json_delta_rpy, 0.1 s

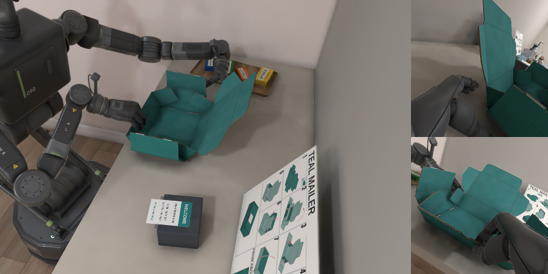R 405 115 853, 26 36 -90, 88 30 38, 0, tips 15 38 124, 17 51 125, 5 51 125, -13 49 123, -27 49 109. L 560 355 847, -25 -83 -50, -96 29 0, 96, tips 15 12 123, 21 -106 124, 4 -107 126, -12 -107 122, -28 -104 102. Base. Camera 978 -587 1674, -29 64 -71, 89 45 4

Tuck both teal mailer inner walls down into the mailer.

{"right": {"position": {"x": 0.2, "y": 0.3, "z": 0.5}, "rotation": {"roll": -0.3, "pitch": 0.5, "yaw": 0.2}}, "left": {"position": {"x": -0.3, "y": -5.8, "z": 0.9}, "rotation": {"roll": 0.0, "pitch": 0.0, "yaw": 0.5}}}
